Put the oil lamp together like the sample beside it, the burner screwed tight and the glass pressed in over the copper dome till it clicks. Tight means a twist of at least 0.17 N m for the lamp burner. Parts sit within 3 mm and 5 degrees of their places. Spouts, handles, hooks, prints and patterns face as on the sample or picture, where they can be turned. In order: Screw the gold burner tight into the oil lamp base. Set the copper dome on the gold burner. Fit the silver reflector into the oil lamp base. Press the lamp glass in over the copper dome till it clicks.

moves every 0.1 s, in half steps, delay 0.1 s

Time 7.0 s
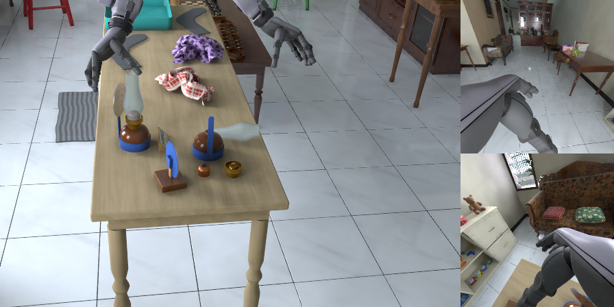C533 R434657577541569440409522464096t515488623i526605624m505606625r484606622l460602603e411609693 L553654611520581444406499465096t515512623i526395624m505394625r484394622l460398603e516609712

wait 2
Lr501511501l500502501
Lr504542494l505524507
Lr505563467l511553495
Lr504552447l512561467
Lr501524457l507539453
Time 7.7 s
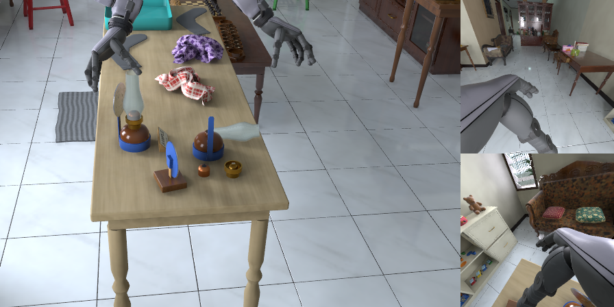C533 R434657577541569440409522464096t515488623i526605624m505606625r484606622l460602603e411609693 L553654611520581444406499465096t515512623i526395624m505394625r488436614l466424610e516609712

Lr500504478l502511465
Lr500501493l499498485
Lr500500495l500499494
R498502502496496500500 L497510514504498502500t500497501i500503501m500504500r500499496
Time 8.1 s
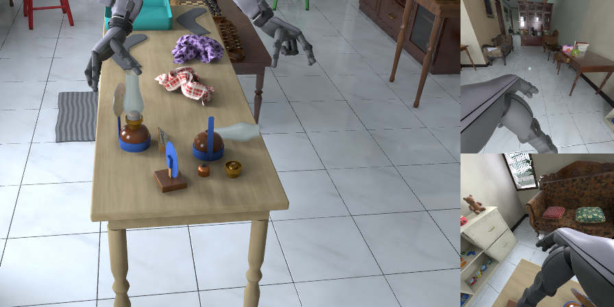C533 R434657577541569440409522464096t515488623i526605624m505606625r484606622l460602603e411609693 L553654611520581444406499465096t515512623i526395624m505394625r489461570l473462563e516609712

R498504502490492501500 L495526536510496503500t500493501i499507501m500507500
R496506504486490501500 L491548563517494507500t500490501i499510501m500510500
R500504502484488501500 L488564579521492509500t500494501i500504500m500502500
R500502502488490499500 L486572587525488508500t500489502i500506501m500507500r500500499l500500498
